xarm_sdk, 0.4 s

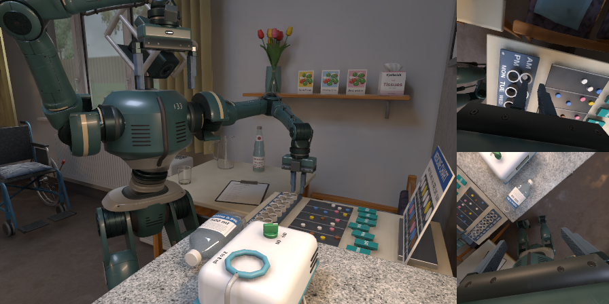R 346 -64 1284, 0 0 -100, 0 -100 0, 110. L 298 435 914, 0 0 -100, 90 43 0, 21. Base. Camera 999 -333 1287, -81 54 -23, 56 83 0
right.set_servo_cartesian([346.4, -63.6, 1284.4, -179.9, 0.0, 0.0])
right.set_gripper_position(850)
left.set_servo_cartesian([298.0, 434.8, 914.4, 179.9, -0.1, 115.7])
left.set_gripper_position(161)
base.move(0.0, 0.0, 0.0)

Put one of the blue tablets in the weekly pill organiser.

right.set_servo_cartesian([346.7, -63.5, 1284.3, -179.9, 0.0, 0.0])
left.set_servo_cartesian([363.3, 439.7, 904.2, 179.8, -0.1, 115.8])
base.move(-0.2, 0.0, 0.0)
